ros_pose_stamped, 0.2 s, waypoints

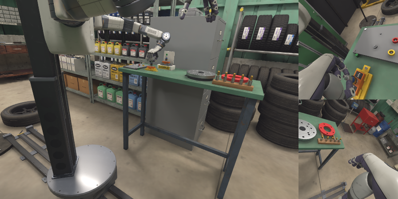R 556 -286 1214, 0 0 -100, 100 0 0, 96, tips 15 -12 123, 21 106 124, 4 106 125, -13 107 122, -28 104 102. L 537 322 943, 0 0 -100, 99 16 0, 4, tips 18 -33 106, 19 -58 108, 7 -45 63, -10 -43 56, -22 -42 51. Base. Camera 230 -903 1129, 22 90 -38, 97 -22 5
right_pose: {position: {x: 0.5558, y: -0.2856, z: 1.2139}, orientation: {x: -0.707, y: -0.707, z: 0.000, w: 0.000}}
right_gripper: {position: 0.0960}
right_thumb: {thumb_x: 0.0149, thumb_y: -0.0120, thumb_z: 0.1231}
right_index: {index_x: 0.0211, index_y: 0.1057, index_z: 0.1242}
right_middle: {middle_x: 0.0039, middle_y: 0.1063, middle_z: 0.1253}
right_ring: {ring_x: -0.0125, ring_y: 0.1067, ring_z: 0.1216}
right_little: {little_x: -0.0281, little_y: 0.1044, little_z: 0.1022}
left_pose: {position: {x: 0.5372, y: 0.3219, z: 0.9435}, orientation: {x: -0.648, y: -0.761, z: 0.001, w: 0.001}}
left_gripper: {position: 0.0035}
left_thumb: {thumb_x: 0.0182, thumb_y: -0.0333, thumb_z: 0.1064}
left_index: {index_x: 0.0187, index_y: -0.0585, index_z: 0.1082}
left_middle: {middle_x: 0.0065, middle_y: -0.0452, middle_z: 0.0630}
left_ring: {ring_x: -0.0100, ring_y: -0.0430, ring_z: 0.0560}
left_little: {little_x: -0.0216, little_y: -0.0415, little_z: 0.0514}
base: {forward: 0.0000, left: 0.0000, turn_left: 0.000}

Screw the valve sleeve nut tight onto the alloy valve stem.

right_pose: {position: {x: 0.5557, y: -0.2855, z: 1.2139}, orientation: {x: -0.707, y: -0.707, z: 0.000, w: 0.000}}
left_pose: {position: {x: 0.5372, y: 0.3222, z: 0.9437}, orientation: {x: -0.625, y: -0.781, z: 0.001, w: 0.001}}
left_gripper: {position: 0.0086}
left_thumb: {thumb_x: 0.0182, thumb_y: -0.0283, thumb_z: 0.1084}
left_index: {index_x: 0.0187, index_y: -0.0625, index_z: 0.1082}
left_middle: {middle_x: 0.0066, middle_y: -0.0445, middle_z: 0.0626}
left_ring: {ring_x: -0.0101, ring_y: -0.0433, ring_z: 0.0558}
left_little: {little_x: -0.0212, little_y: -0.0415, little_z: 0.0514}
